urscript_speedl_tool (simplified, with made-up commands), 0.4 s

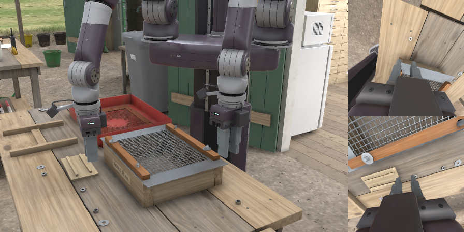R -227 442 908, 0 100 0, 36 0 -93, 26. L 137 403 851, -1 100 0, -80 -1 -60, 26. Base. Camera 532, 0 34 94, 100 0 0

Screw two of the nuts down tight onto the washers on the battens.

right: speedl(in_tool([-0.073, 0.065, 0.084, -0.01, 0.01, -0.36]), a=5)
right: rq_move(184)
left: speedl(in_tool([0.101, 0.023, 0.156, -0.02, 0.00, -0.86]), a=5)
left: rq_move(183)
set_base([0.000, 0.000, 0.000])
